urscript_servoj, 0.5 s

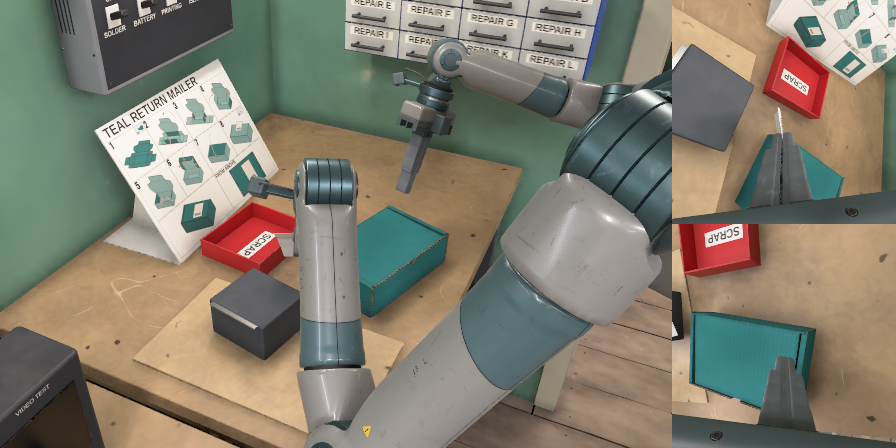R joints 50 25 -47 88 68 -93 41, 643 -96 135, -2 37 -93, 9 -92 -37, 0. L joints 15 27 -14 128 33 -89 86, 592 204 177, 60 -29 -74, 56 -51 65, 0. Torso joints 841. Base. Camera -111 738 794, 63 -54 -56, -65 -76 2
servoj([0.8695, 0.4368, -0.8276, 1.5432, 1.1880, -1.6164, 0.7113]) # right
rq_move(255) # right
servoj([0.2689, 0.4666, -0.2524, 2.2394, 0.5709, -1.5546, 1.5003]) # left
rq_move(255) # left
set_torso([0.841])
set_base([0.000, 0.000, 0.0000])

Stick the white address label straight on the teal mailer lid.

servoj([0.8690, 0.4374, -0.8272, 1.5448, 1.1878, -1.6160, 0.7118]) # right
servoj([0.3259, 0.1302, -0.5374, 2.2210, -0.1107, -1.7940, 1.8406]) # left
set_base([0.000, 0.000, 0.0002])
